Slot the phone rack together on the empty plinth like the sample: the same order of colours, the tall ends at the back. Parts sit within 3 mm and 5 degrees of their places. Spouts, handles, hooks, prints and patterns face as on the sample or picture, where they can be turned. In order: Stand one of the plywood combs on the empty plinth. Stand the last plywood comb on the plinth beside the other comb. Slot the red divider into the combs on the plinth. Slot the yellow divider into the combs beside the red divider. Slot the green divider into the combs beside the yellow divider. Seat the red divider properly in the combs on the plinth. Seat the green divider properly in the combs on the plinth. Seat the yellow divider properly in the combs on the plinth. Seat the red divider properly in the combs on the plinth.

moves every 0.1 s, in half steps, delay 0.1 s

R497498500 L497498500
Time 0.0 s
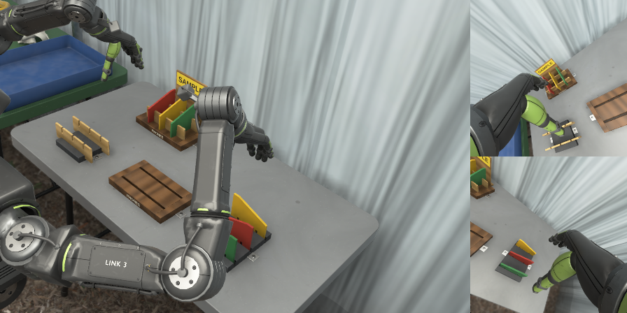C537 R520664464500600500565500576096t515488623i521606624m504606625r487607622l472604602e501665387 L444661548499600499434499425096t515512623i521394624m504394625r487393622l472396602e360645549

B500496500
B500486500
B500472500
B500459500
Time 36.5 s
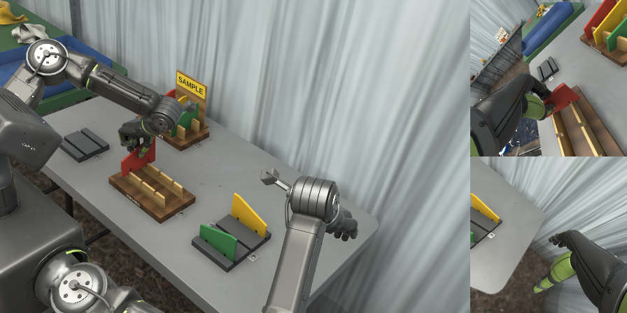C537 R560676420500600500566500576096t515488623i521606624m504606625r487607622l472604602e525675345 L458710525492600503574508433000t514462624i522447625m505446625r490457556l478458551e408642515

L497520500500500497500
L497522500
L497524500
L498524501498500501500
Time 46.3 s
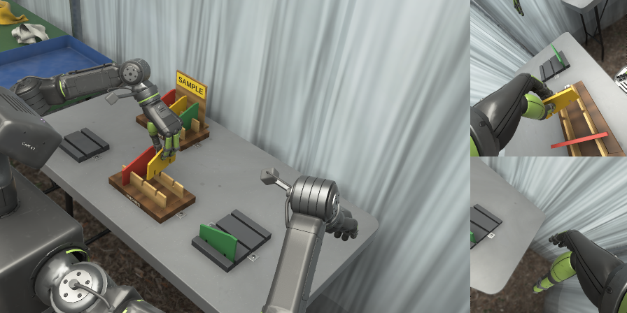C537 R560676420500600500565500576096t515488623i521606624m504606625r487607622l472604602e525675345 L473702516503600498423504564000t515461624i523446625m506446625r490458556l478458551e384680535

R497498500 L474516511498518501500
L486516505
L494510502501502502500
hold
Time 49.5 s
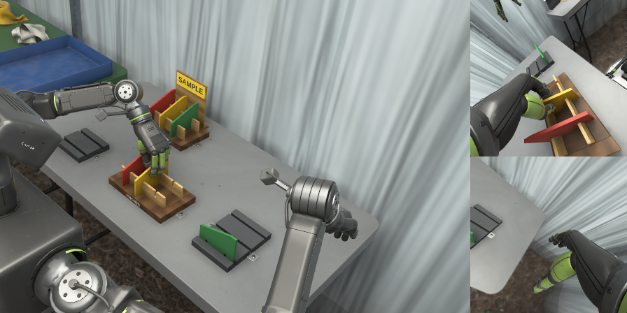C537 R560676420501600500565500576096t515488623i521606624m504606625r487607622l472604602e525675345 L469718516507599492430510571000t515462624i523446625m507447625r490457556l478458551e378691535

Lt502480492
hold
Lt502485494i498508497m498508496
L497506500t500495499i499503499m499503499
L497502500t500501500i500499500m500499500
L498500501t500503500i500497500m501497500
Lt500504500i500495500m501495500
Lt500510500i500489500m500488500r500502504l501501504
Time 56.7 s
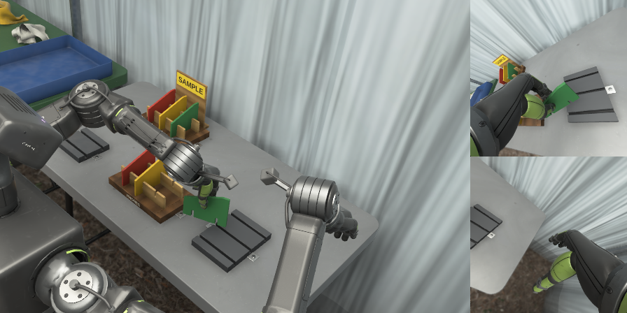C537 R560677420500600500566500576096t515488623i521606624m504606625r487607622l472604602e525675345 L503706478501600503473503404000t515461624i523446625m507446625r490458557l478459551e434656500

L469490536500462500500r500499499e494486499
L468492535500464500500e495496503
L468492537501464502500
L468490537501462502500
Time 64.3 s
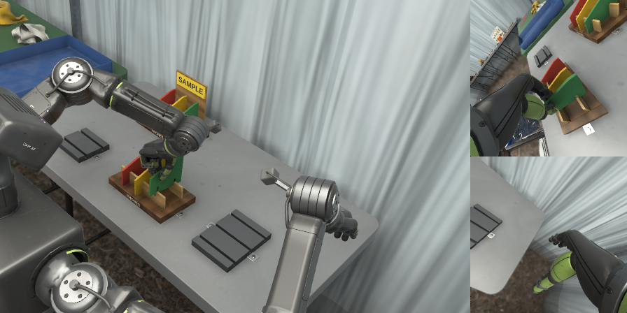C537 R560677420500600500565500576096t515488623i521606624m504606625r487607622l472604602e525675345 L475710503493600498571504430001t515462624i523446625m506447625r490459557l479460552e424647506

L492504499505504494500r499499499l500499499e494484495
L490504497505504494500e494480492
L491508494507502495500e498484490
L494508495505502497500m499509495r500498499l500499500e500492493
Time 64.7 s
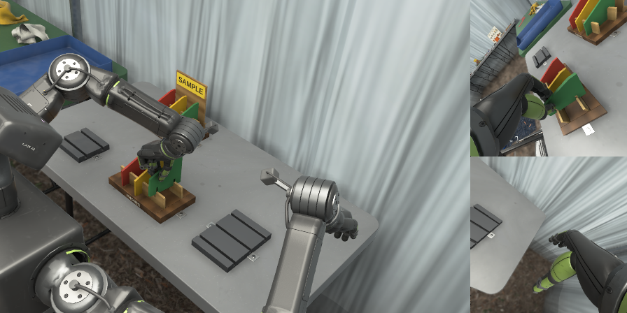C537 R560676420500600500566500576096t515488623i521606624m504606625r487607622l472604602e525675345 L474711503497600502570504429000t515462624i523446625m506447625r490458556l478459551e422643504

L496508498
L497504500502502499500
L497504500
hold
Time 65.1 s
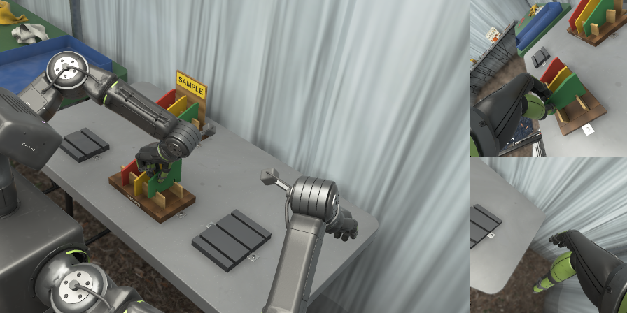C537 R560677420500600500566500576096t515488623i521606624m504606625r487607622l472604602e525675345 L474712502498600504569504428000t515462624i523446625m505447625r490457556l478458551e422643504

hold
L496504501500502500500
L497506502502502499500
L496508501502502496500
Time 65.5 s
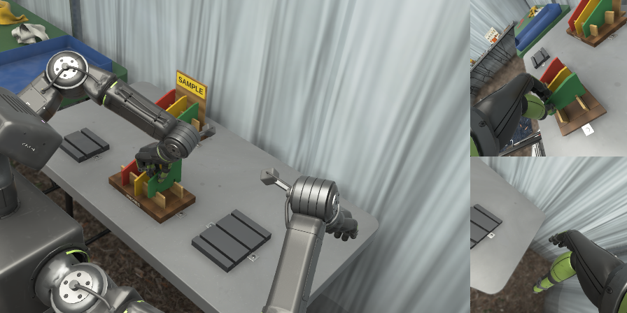C537 R560677420500600500565500576096t515488623i521606624m504606625r487607622l472604602e525675345 L474712503499600505569504427000t515462624i523446625m505447624r490457556l478458551e422643504

L497508500502502496500
hold
hold
hold
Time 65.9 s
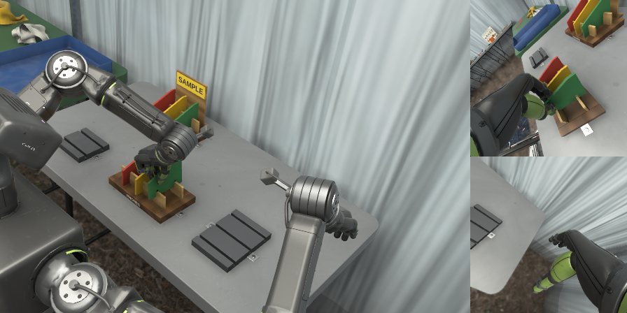C537 R560677420500600500565500576096t515488623i521606624m504606625r487607622l472604602e525675345 L473713503501600506568504427000t515462624i523446625m505447625r490457556l478458551e422643505

L500500497503500505500
L502500496507500510500e524514488
L502502496506500508500
L502504499503500505500t501480492i498513495e514520500
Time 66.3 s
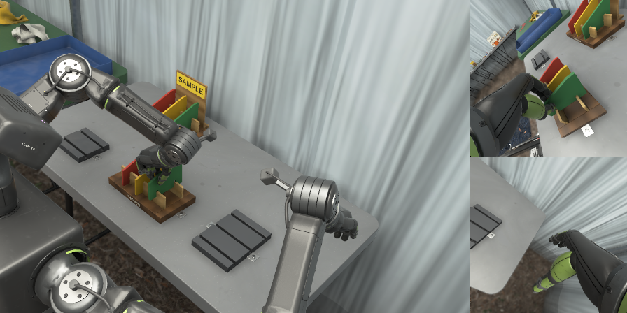C537 R560677420500600500566500576096t515488623i521606624m504606625r487607622l472604602e525675345 L474713502496599509568510427001t515462624i523446625m505447625r490457556l478458551e425645503

Le508516504
hold
hold
hold
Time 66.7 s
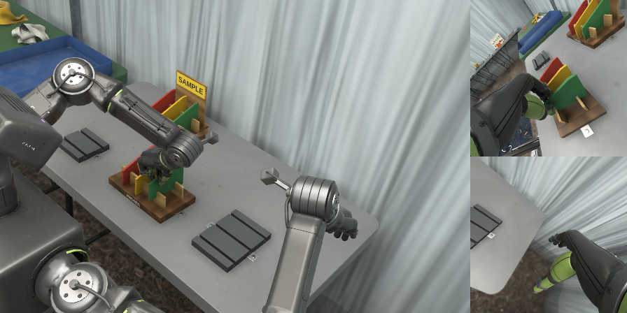C537 R560676420500600500565500576096t515488623i521606624m504606625r487607622l472604602e525675345 L474714502495599510568511427000t515462624i524446625m505447625r490457556l478458551e425646504

L497498500504496502500
L497498500507492503500e514514495
L497500500504494502500
Le506516505
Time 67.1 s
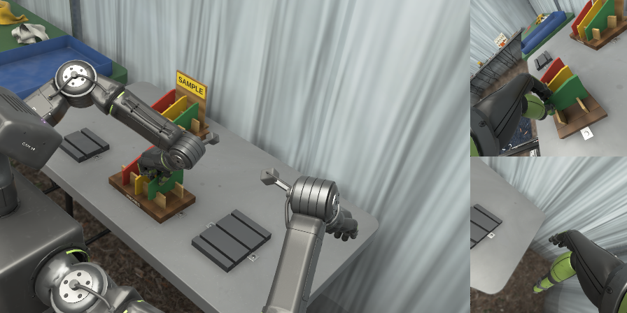C537 R560677420500600500566500576096t515488623i521606624m504606625r487607622l472604602e525675345 L474714502493599512570514430000t514462624i524447625m505446625r490457556l478458551e427648504

hold
L497498500502500499500
hold
Lt502480492i496513494
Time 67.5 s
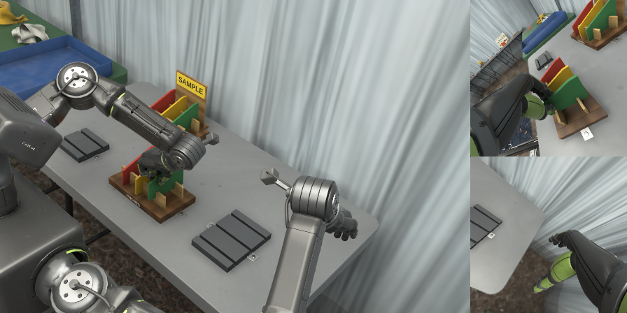C537 R560677420500600500565500576096t515488623i521606624m504606625r487607622l472604602e525675345 L474714502493599513570514430000t514462624i524447625m505446625r490457556l478458551e427649504

Lt502484495i497510496m501507497
Lt501495499i500503499m500502499
Lt500501500i501499500m499499500
Lt500503500i501497500m499497500
Lt500505500i500495500m499495500
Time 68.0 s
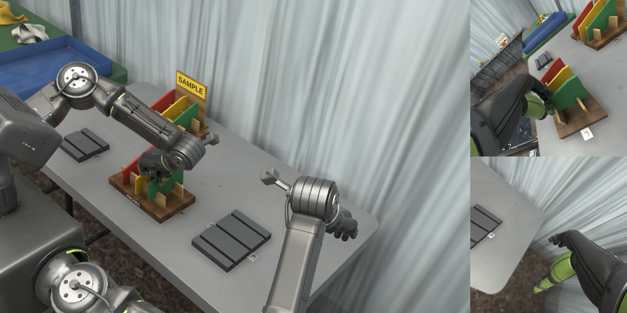C537 R560677420500600500566500576096t515488623i521606624m504606625r487607622l472604602e525675345 L474714502493599513570514430004t514464625i524445626m505445626r490457556l478458551e427649504

Lt500507499i500489500m500492499r500502504l501502502
Lt501504500i500493500m501494500l500501503
Lr500502507l501502506
Li499500500r500500504
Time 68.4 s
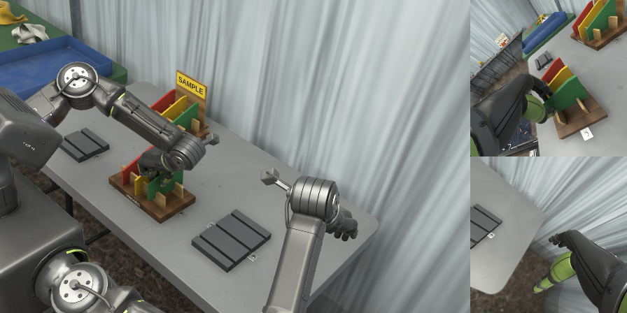C537 R560677420500600500566500576096t515488623i521606624m504606625r487607622l472604602e525675345 L474714502493599513570514430018t515470624i524436626m505437625r490459559l478460554e427649504

Lr500500502l500500503
L498498501m501500500r500500502l500500502
L501498504497498500500
L504496509496498501500r500500502
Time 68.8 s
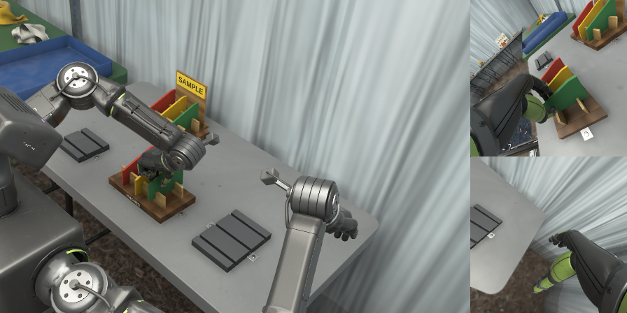C537 R560677420500600500566500576096t515488623i521606624m504606625r487607622l472604602e525675345 L474714502493599513570514430018t515470624i523436626m506437625r490459564l478461558e427650504

L510494515492498499500r500500502l501500501
L514494520489498498500
L511496519492496499500r500501501
L506496513494498499500
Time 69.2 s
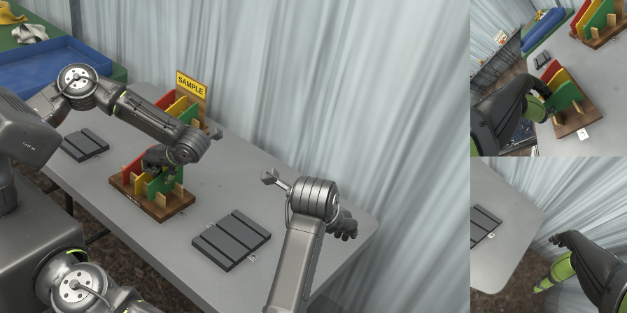C537 R560677420500600500566500576096t515488623i521606624m504606625r487607622l472604602e525675345 L477713506493600506572509431018t515470624i523436626m507437625r490459566l479461559e427651505

L503496505
hold
hold
Lt500495500i500505500m500505500
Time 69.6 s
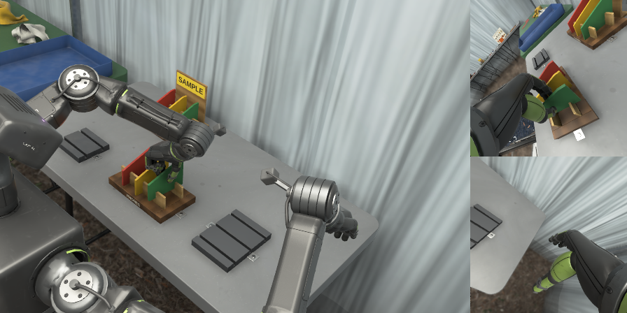C537 R560677420500600500565500576096t515488623i521606624m504606625r487607622l472604602e525675345 L478713506494600504572508431018t515470624i523436626m507437625r490460566l479461559e427652505

hold
Lt500495500i500506500m500505500
Lt500495500i500506500m500505500
Lt500495500i500506500m500505500
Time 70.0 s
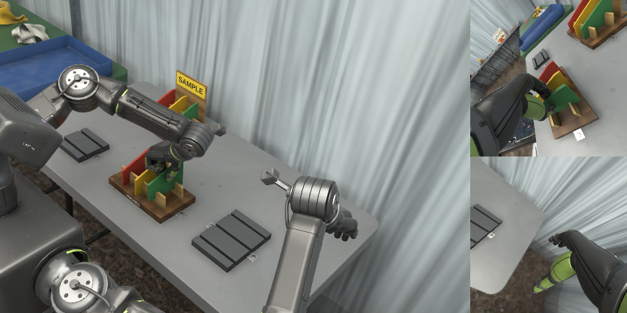C537 R560677420500600500566500576096t515488623i521606624m504606625r487607622l472604602e525675345 L478713506494600505572508431004t515463625i524444626m507444626r490460566l479461559e427651505

Lt500495500i500506500m500506500
Lt500495498i500503498m499503498
Lt501487494i498507496m499506496r500499498l500500498
Lt502478491i497510495m499509494r500500497
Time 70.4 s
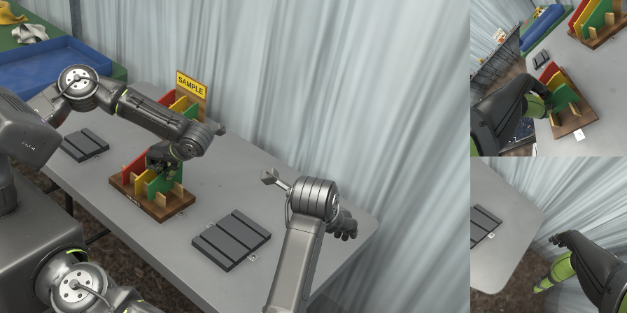C537 R560677420500600500565500576096t515488623i521606624m504606625r487607622l472604602e525675345 L478713507494600504572508431002t515463624i524446625m506446625r490460565l479461559e427651505

Lt503477491i497511496m499510495r500500497l501500497
Lt503478491i498511496r500500497
Lm499510495r500500497l501500498
Lr500500497l500500498
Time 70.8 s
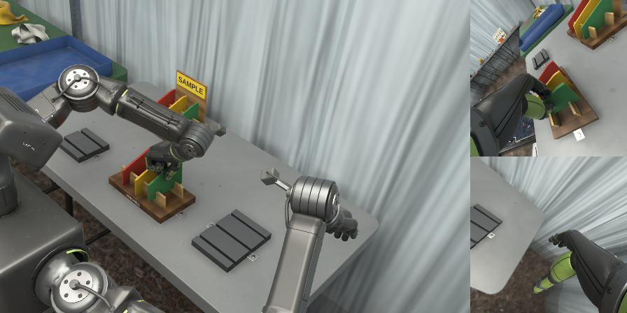C537 R560677420500600500566500576096t515488623i521606624m504606625r487607622l472604602e525675345 L478713506494600505572508431001t515461624i524446626m506446625r490460562l479461556e427651505

Li497511495r500500497l500500498
hold
Lr500499497l500499498
hold
L497498500500498500500
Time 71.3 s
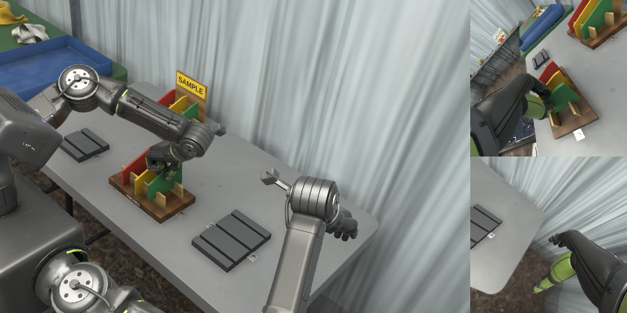C537 R560677420500600500565500576096t515488623i521606624m504606625r487607622l472604602e525675345 L478713506494600505572508431001t515461624i523446625m506446625r491459558l479460553e427651505

L498498501502496503500r499499499l500499499e511498488
L500498500503494505500e517496478
L500498497501494504500
L499498498500498503500r500499499l500499499
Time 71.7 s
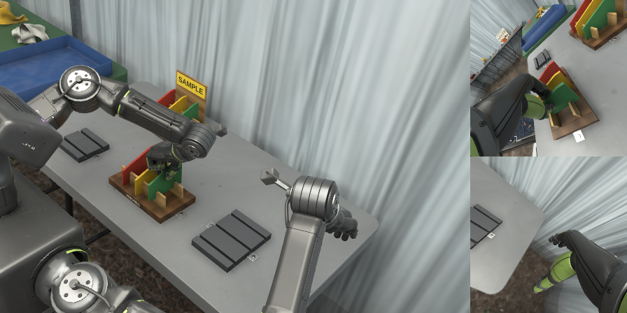C537 R560677420500600500566500576096t515488623i521606624m504606625r487607622l472604602e525675345 L478713507491599506574511434001t515461624i523446625m506446625r490459557l478459552e429651503

hold
hold
hold
L497502500
